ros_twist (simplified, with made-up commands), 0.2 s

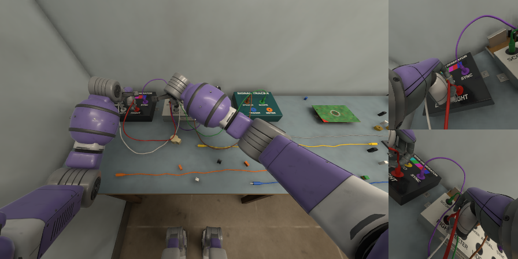R 604 90 875, 5 1 -100, 98 21 5, 9, tips 18 30 107, 18 65 108, 6 44 76, -10 40 66. L 606 293 872, 5 1 -100, -97 -22 -5, 0, tips 17 -36 107, 19 -54 109, 6 -45 64, -10 -43 56. Base. Head 0 55. Camera 149 0 1326, 57 0 -82, 0 -100 0

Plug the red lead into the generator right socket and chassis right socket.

right_twist: {linear: {x: 0.000, y: 0.000, z: 0.000}, angular: {x: 0.00, y: 0.00, z: 0.00}}
right_gripper: {position: 0.009}
right_thumb: {thumb_x: 0.000, thumb_y: 0.000, thumb_z: 0.000}
right_index: {index_x: 0.000, index_y: 0.000, index_z: 0.000}
right_middle: {middle_x: 0.004, middle_y: 0.000, middle_z: -0.005}
right_ring: {ring_x: 0.000, ring_y: 0.000, ring_z: 0.000}
left_twist: {linear: {x: 0.000, y: 0.000, z: 0.000}, angular: {x: 0.00, y: 0.00, z: 0.00}}
left_gripper: {position: 0.000}
left_thumb: {thumb_x: 0.000, thumb_y: 0.000, thumb_z: 0.000}
left_index: {index_x: 0.000, index_y: 0.000, index_z: 0.000}
left_middle: {middle_x: 0.000, middle_y: 0.000, middle_z: 0.000}
left_ring: {ring_x: 0.000, ring_y: 0.000, ring_z: 0.000}
cmd_vel: {linear: {x: 0.000, y: 0.000}, angular: {z: 0.00}}
head: {pan: 0.00, tilt: 0.00}
